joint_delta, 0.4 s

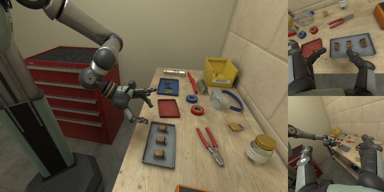R joints 62 37 -37 83 -69 45 147, 575 -51 456, -14 99 -7, 97 13 -19, 126, tips 0 -75 145, 23 74 147, 0 74 147, -23 74 147. L joints -4 53 -13 122 -65 -94 -144, 456 472 116, 47 66 -59, 62 -72 -31, 54, tips 0 38 145, 23 -99 132, 0 -34 147, -23 -99 132. Torso joints 893. Camera 800 240 463, -70 45 -55, 54 84 -1

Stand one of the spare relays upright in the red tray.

R499500501501500500500500 L520505475479504510518501t500499500i500497497m500499500r500497497
